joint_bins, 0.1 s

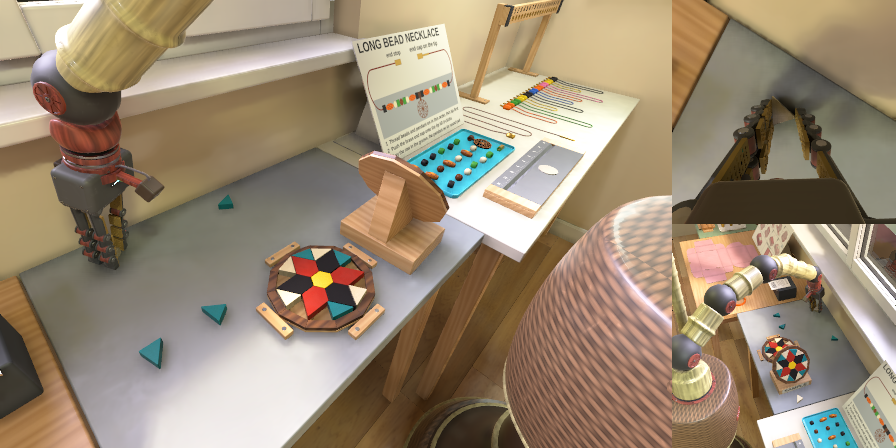R joints -54 59 17 51 1 38 -3, 524 692 788, 13 21 -97, 84 -55 0, 28. Torso joints 223. Camera 7 527 1202, 69 -33 -64, -39 -92 5

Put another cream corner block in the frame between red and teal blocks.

128 123 131 134 128 124 128 51 128
